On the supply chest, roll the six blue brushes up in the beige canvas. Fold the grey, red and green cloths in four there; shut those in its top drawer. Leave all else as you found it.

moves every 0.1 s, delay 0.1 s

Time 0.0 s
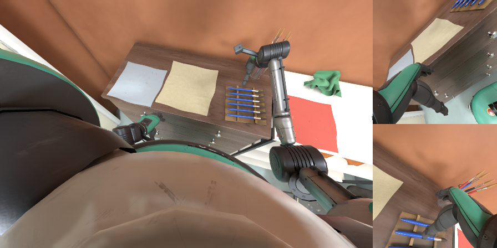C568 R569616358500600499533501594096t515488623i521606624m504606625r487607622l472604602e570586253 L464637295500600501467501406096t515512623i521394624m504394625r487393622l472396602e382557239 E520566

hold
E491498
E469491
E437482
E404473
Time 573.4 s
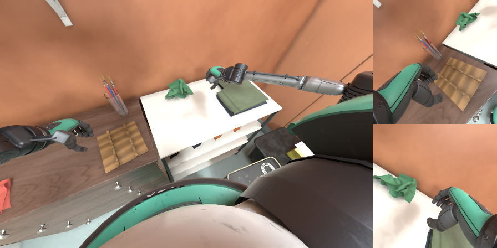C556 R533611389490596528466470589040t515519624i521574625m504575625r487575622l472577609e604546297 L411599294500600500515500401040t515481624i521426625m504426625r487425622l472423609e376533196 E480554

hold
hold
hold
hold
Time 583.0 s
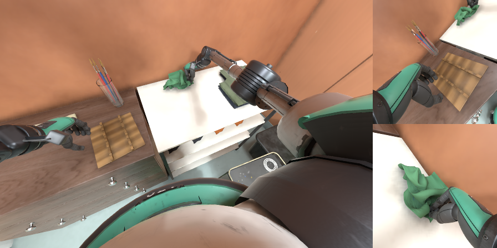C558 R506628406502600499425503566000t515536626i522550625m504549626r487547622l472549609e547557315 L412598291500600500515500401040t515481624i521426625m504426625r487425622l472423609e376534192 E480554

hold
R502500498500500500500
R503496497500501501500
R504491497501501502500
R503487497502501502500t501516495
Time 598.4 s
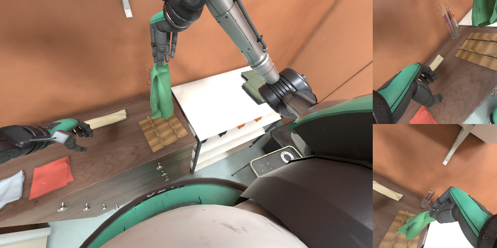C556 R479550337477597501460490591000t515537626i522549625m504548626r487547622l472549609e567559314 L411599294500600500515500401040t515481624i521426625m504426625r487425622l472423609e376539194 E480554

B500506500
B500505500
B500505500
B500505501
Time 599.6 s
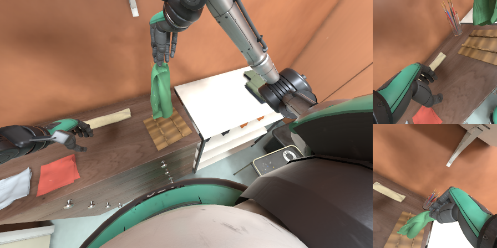C556 R479550337477597501460490591000t515537626i522549625m504548626r487547622l472549609e567559314 L411599294500600500515500401040t515481624i521426625m504426625r487425622l472423609e376539194 E480554

hold
B499501500
hold
B500501500
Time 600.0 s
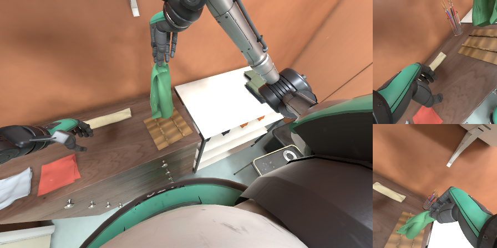C556 R479550337477597501460490591000t515537626i522549625m504548626r487547622l472549609e567559314 L411599294500600500515500401040t515481624i521426625m504426625r487425622l472423609e376539194 E480554

hold
hold
B499505500
B498513500
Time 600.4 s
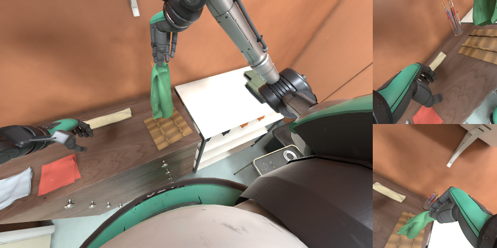C556 R479550337477597501460490591000t515537626i522549625m504548626r487547622l472549609e567559314 L411599294500600500515500401040t515481624i521426625m504426625r487425622l472423609e376539194 E480554

B498521500
B497529500
B496537500
B496543500
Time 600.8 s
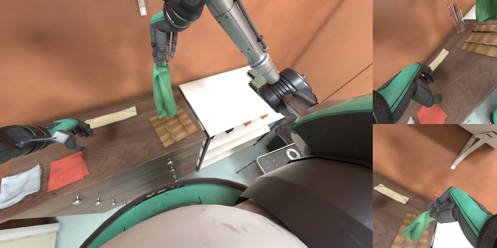C556 R478550337477597501460490591000t515537626i522549625m504548626r487547622l472549609e568559315 L411599294500600500515500401040t515481624i521426625m504426625r487425622l472423609e377539195 E480554

B496546500
B495548500
B495549500
B495548500
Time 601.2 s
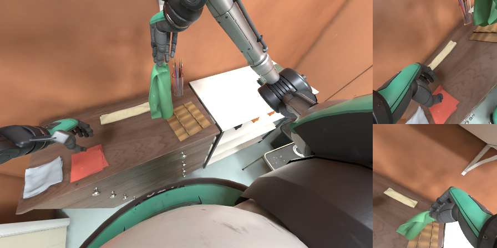C556 R479550337477597501460490591000t515537626i522549625m504548626r487547622l472549609e569559315 L411599294500600500515500401040t515481624i521426625m504426625r487425622l472423609e379539195 E480554

B495545501
B495541501
B496536500
B497529500
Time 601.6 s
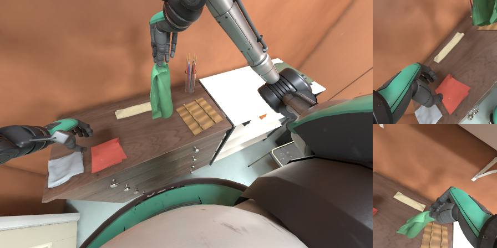C556 R479550337478597501460490591000t515537626i522549625m504548626r487547622l472549609e569559315 L411599294500600500515500401040t515481624i521426625m504426625r487425622l472423609e379539195 E480554

B498520500
B499511500
hold
hold
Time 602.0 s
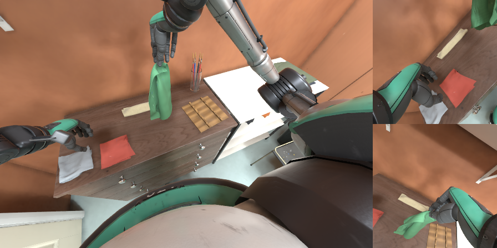C556 R479550337478597501460490591000t515537626i522549625m504548626r487547622l472549609e568559314 L412599294500600500515500401040t515481624i521426625m504426625r487425622l472423609e377539195 E480554

hold
hold
hold
hold
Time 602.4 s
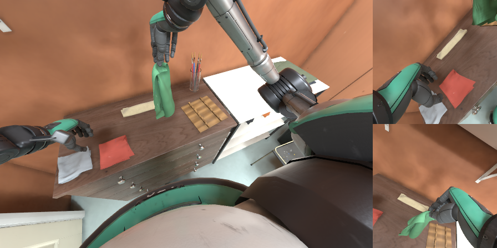C556 R479550337477597501460490591000t515537626i522549625m504548626r487547622l472549609e567559314 L411599294500600500515500401040t515481624i521426625m504426625r487425622l472423609e376539194 E480554

hold
E514507
E541519
E571532
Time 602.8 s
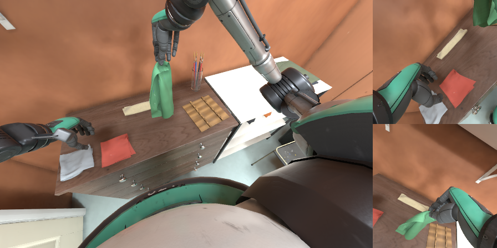C557 R482550338477597502463490592000t515537626i522549625m504548626r487547622l472549609e569558312 L413598297500600500512500401040t515481624i521426625m504426625r487425622l472423609e375539198 E482555

E588539
E585538
E560527
hold
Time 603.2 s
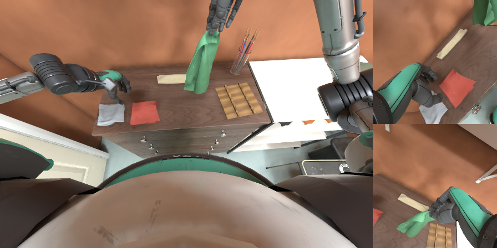C566 R520547340479597509496490599000t515537626i522549625m504548626r487547622l472549609e594555286 L442595325500600500477500403040t515481624i521426625m504426625r487425622l472423609e373535245 E502564

hold
hold
hold
hold
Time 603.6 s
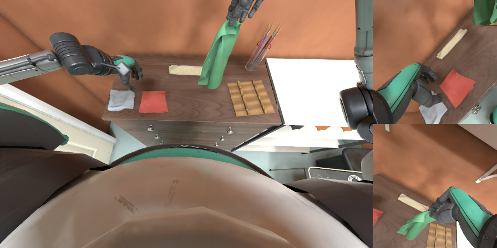C568 R528546339480597511504490599000t515537626i522549625m504548626r487547622l472549609e598554280 L449595329500600500470500405040t515481624i521426625m504426625r487425622l472423609e374535255 E506566

hold
hold
hold
L503500500500499497500
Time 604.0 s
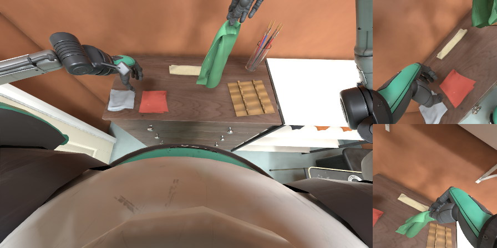C568 R528546339480597511504490599000t515537626i522549625m504548626r487547622l472549609e598554280 L449595329500600500470500405040t515481624i521426625m504426625r487425622l472423609e374535255 E506566

L505500500500498494500
L507500500499497492500
L509501500499497490500
L511501501499496488500
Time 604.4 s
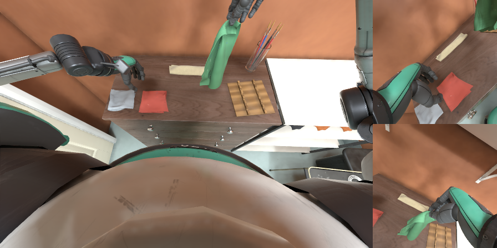C568 R528546339480597511504490599000t515537626i522549625m504548626r487547622l472549609e598554280 L452595330510600500473502404040t515481624i521426625m504426625r487425622l472423609e374534254 E506566

L511501501499495487500
L512501501499495487500
L512502500499495487500
L512502500499495487500
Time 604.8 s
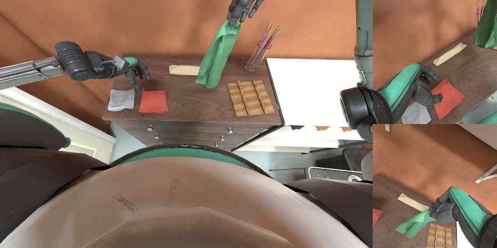C568 R528546339480597511504490599000t515537626i522549625m504548626r487547622l472549609e598554280 L458595330528596500481505402040t515481624i521426625m504426625r487425622l472423609e373534254 E506566

L512501500499496486500
L512501500499496486500
L512501501499495487500
L512502501499495487500
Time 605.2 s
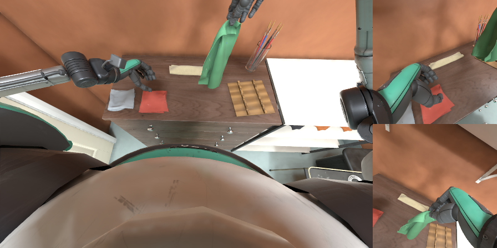C568 R528546339480597511504490599000t515537626i522549625m504548626r487547622l472549609e598554280 L464596330547588501488507401040t515481624i521426625m504426625r487425622l472423609e373535253 E506566

L512502500499495487500
L512502500499495487500
L512502501499495486500
L512502501499495486500
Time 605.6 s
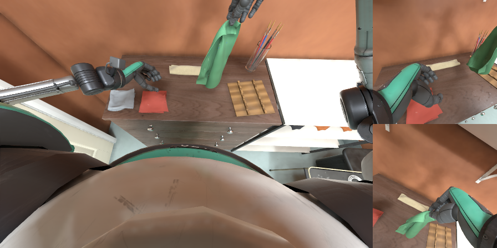C568 R528546339480597511504490599000t515537626i522549625m504548626r487547622l472549609e598554280 L470596331564577504497507400040t515481624i521426625m504426625r487425622l472423609e374538253 E506566

L512502500499495487500
L513502500500495487500
L513502501500495487500
L513502501499496486500
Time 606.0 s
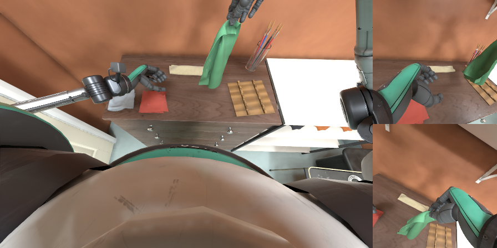C568 R528546339480597511504490599000t515537626i522549625m504548626r487547622l472549609e598554280 L476597331578563508505506400040t515481624i521426625m504426625r487425622l472423609e375546252 E506566

L513502500499496486500
L512502500499495488500
L511502500499495489500
L510502500499496490500
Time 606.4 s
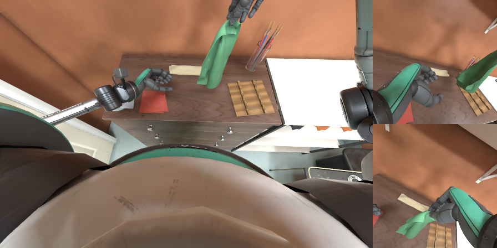C568 R528546339480597511504490599000t515537626i522549625m504548626r487547622l472549609e598554280 L482597331588547512513503401040t515481624i521426625m504426625r487425622l472423609e380559247 E506566

L508501500500497491500
L507501500500498493500
L505501500500498495500
hold
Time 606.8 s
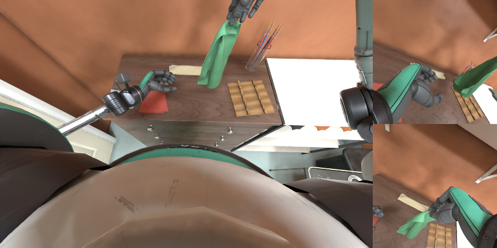C568 R528546339480597511504490599000t515537626i522549625m504548626r487547622l472549609e598554280 L485598331592536516517500401040t515481624i521426625m504426625r487425622l472423609e385568241 E506566

L501500500
hold
hold
hold
hold
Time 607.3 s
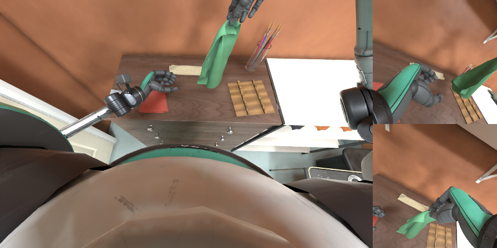C568 R528546339480597511504490599000t515537626i522549625m504548626r487547622l472549609e598554280 L486598332592534516517500402040t515481624i521426625m504426625r487425622l472423609e386570240 E506566

hold
hold
L501499499
hold
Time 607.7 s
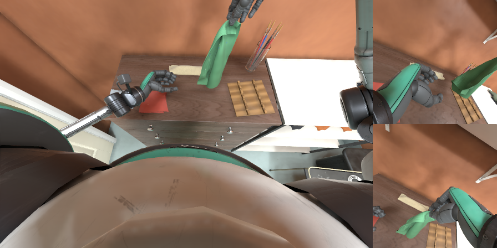C568 R528546339480597511504490599000t515537626i522549625m504548626r487547622l472549609e598554280 L486598332592534516517500402040t515481624i521426625m504426625r487425622l472423609e386570240 E506566

L500500500
hold
hold
hold
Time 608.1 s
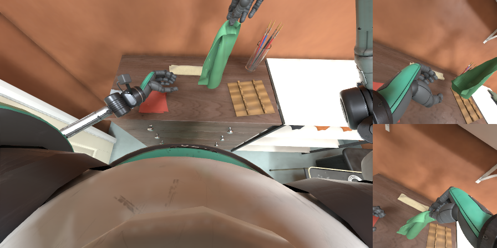C568 R528546339480597511504490599000t515537626i522549625m504548626r487547622l472549609e598554280 L486598331592534516517500402040t515481624i521426625m504426625r487425622l472423609e386570240 E506566

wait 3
L505497498500502498500
L510494496500503497500
L514493496500504496500
L516492496500505495500
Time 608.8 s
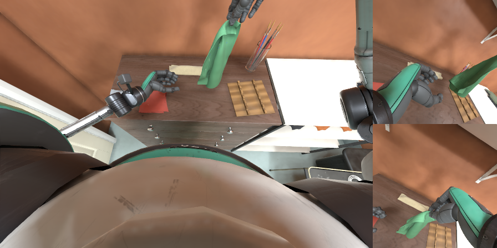C568 R528546339480597511504490599000t515537626i522549625m504548626r487547622l472549609e598554280 L488597331594532514515500401040t515481624i521426625m504426625r487425622l472423609e386571241 E506566

L517493496500506495500
L518495496500506495500
L519496497501505496500
L519498498500504496500
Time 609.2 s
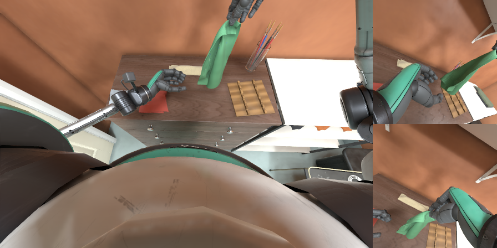C568 R528546339480597511504490599000t515537626i522549625m504548626r487547622l472549609e598554280 L496593329597525506507499400040t515481624i521426625m504426625r487425622l472423609e388572246 E506566

L519499499500503498500
L519500499
L519500500
L518501500500500500500
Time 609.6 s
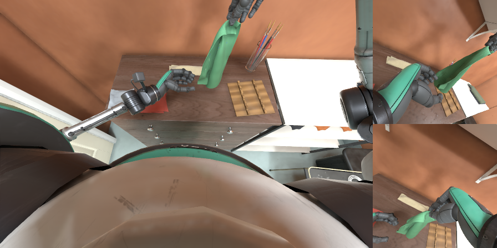C568 R528546339480597511504490599000t515537626i522549625m504548626r487547622l472549609e598554280 L504593328598522502502500400040t515481624i521426625m504426625r487425622l472423609e392576250 E506566

L515501500e510508506
L511501500
L506501501
hold
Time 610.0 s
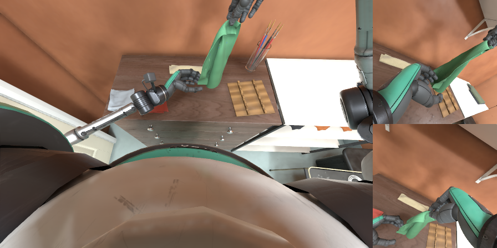C568 R528546339480597511504490599000t515537626i522549625m504548626r487547622l472549609e598554280 L511593328598522502502500400040t515481624i521426625m504426625r487425622l472423609e397580252 E506566

hold
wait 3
L499500500
hold
hold
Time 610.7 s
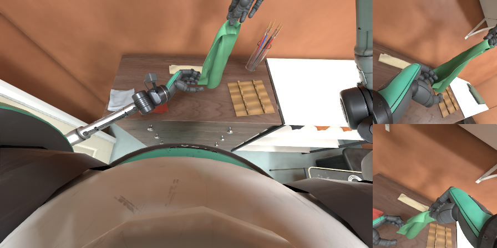C568 R528546339480597511504490599000t515537626i522549625m504548626r487547622l472549609e598554280 L511594328598522502502500400040t515481624i521426625m504426625r487425622l472423609e397580252 E506566

hold
L501499500t500495500i500505500m500505500r500505500l500506500
hold
L502499500t500495500i500505500m500505500r500505500l500505500
L502499500t500496500i500505500m500505500r500505500l500505500
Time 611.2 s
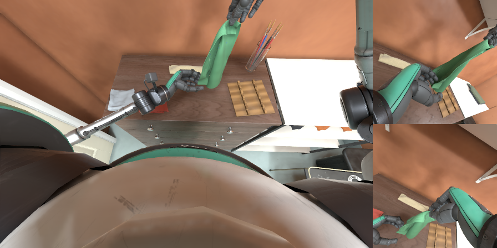C568 R528546339480597511504490599000t515537626i522549625m504548626r487547622l472549609e598554280 L511594328598522502502500400031t515476624i521430625m504430625r487430622l472429609e397580253 E506566

Lt500496500i500505500m500505500r500505500l500505500
Lt500496500i500505500m500505500r500506500l500505500
Lt500496500i500505500m500505500r500506500l500505500
Lt500496500i500505500m500505500r500506500l500505500
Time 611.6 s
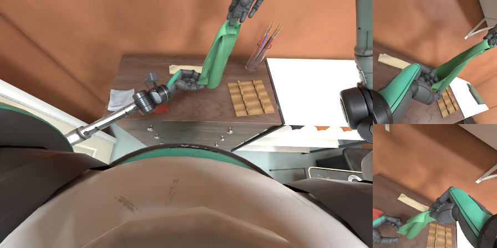C568 R528546339480597511504490599000t515537626i522549625m504548626r487547622l472549609e598554280 L512593328598522502502500400021t515472624i521436625m504436625r487436622l472434609e398580253 E506566

Lt500496500i500505500m500505500r500506500l500505500
Lt500496500i500505500m500505500r500506500l501505500
Lt500496500i500505500m500505500r500506500l501505500
Lt500496500i500505500m500505500r500506500l500505500
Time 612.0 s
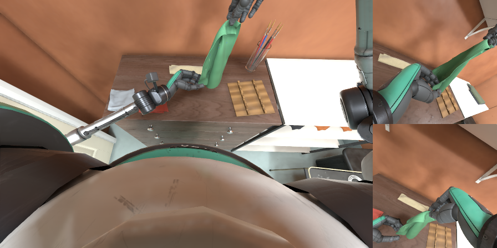C568 R528546339480597511504490599000t515537626i522549625m504548626r487547622l472549609e598554280 L512593328598522502502500400010t515467624i521442626m504443625r487444622l472441609e398580253 E506566

Lt500495500i500506500m500505500r500506500l500505500
Lt500495500i500506500m500505500r500506500l500505500
Lt500495500i500506499m500506500l500505500
Lt500495500i500506499m500505500l500505500
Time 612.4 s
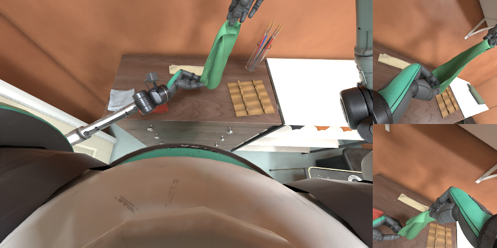C568 R528546339480597511504490599000t515537626i522549625m504548626r487547622l472549609e598554280 L512593328598522502502500400000t515462625i521448626m504449626r487451622l472447609e398580253 E506566

Lt500493500
Li499503499m500502499
Lt501490497i499506498m500504498
Lt501486495i499509497m501505498
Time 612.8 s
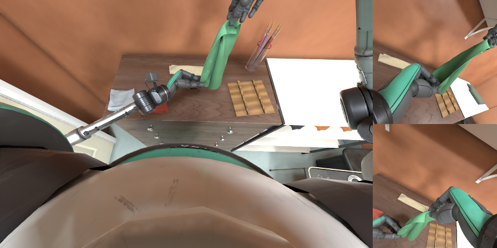C568 R528546339480597511504490599000t515537626i522549625m504548626r487547622l472549609e598554280 L512593328598522502502500400000t514462626i521449626m504451626r487453622l472451609e398580253 E506566

Lt502485494m501505497
Lt502485495
hold
hold
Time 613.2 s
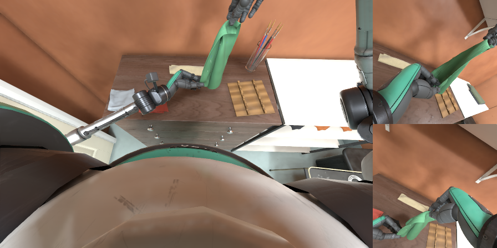C568 R528546339480597511504490599000t515537626i522549625m504548626r487547622l472549609e598554280 L512593328598522502502500400000t514461625i522450626m504452626r487453622l472451609e398580253 E506566

hold
hold
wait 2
R501500500 L498499500501500502500
R502501499 L496498500501500505500
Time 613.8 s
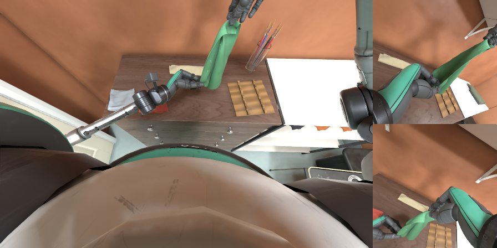C568 R529546339480597511504490599000t515537626i522549625m504548626r487547622l472549609e598554280 L511593328597523502502500400000t514461625i522450626m504452626r487453622l472451609e397580253 E506566

R503502499499500500500 L494497500500500506500
R504502499 L493496501500501508500
R504503499 L492495501500501509500
R504503498499500500500 L490494502500501510500
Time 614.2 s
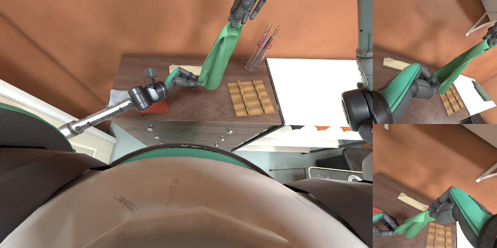C568 R530547339480597510504490599000t515537626i522549625m504548626r487547622l472549609e599555279 L509592329595532502502501400000t514461625i522450626m504452626r487453622l472451609e394576256 E506566

R505504498 L490494501500501511500
R506505498499500499500 L489493501501501511500
R506506498 L489493502501501511500
R505506497499501500500 L489492502500501512500
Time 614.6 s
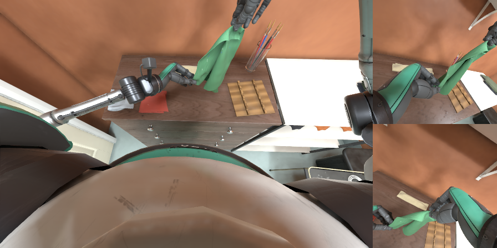C568 R532549338481598509504492600000t515537626i522549625m504548626r487547622l472549609e600556277 L504590329588547501501501400000t514461625i522450626m504452626r487453622l472451609e389567261 E506566

R505506497 L490491502500501512500
R506507498499500500500 L490491502500501511500
R506507498498500500500 L490490502500501511500
R505507497 L490490502500501511500
